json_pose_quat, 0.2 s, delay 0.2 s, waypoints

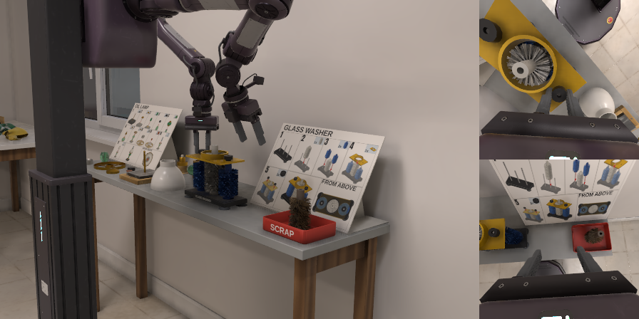R 366 -230 996, 43 0 -90, 1 -100 0, 71. L 446 127 907, 0 0 -100, -65 76 0, 27. Base. Camera -641 -1403 1221, 62 76 -18, 77 -63 1
{"right": {"position": [0.366, -0.230, 0.996], "rotation": [0.001, -0.976, -0.004, -0.220], "gripper": 0.071}, "left": {"position": [0.446, 0.127, 0.907], "rotation": [0.001, -0.344, 0.939, -0.001], "gripper": 0.027}, "base": [0.000, 0.000, 0.000]}

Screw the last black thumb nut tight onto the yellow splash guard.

{"right": {"rotation": [0.004, -0.976, -0.009, -0.220]}, "left": {"position": [0.446, 0.128, 0.907], "rotation": [0.000, -0.239, 0.971, 0.000], "gripper": 0.018}}
